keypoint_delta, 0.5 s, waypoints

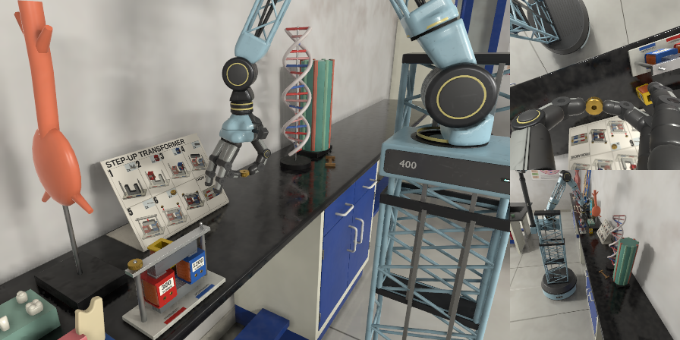R -38 348 927, 0 100 0, -83 0 -56, 25, tips 0 -27 158, 30 99 175, 0 22 160, -30 95 176. Base. Camera 594, -1 34 94, 100 2 0

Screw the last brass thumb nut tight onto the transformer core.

R500500500488500492513499509t500504499i500500500m500492497r500500500 B585500500
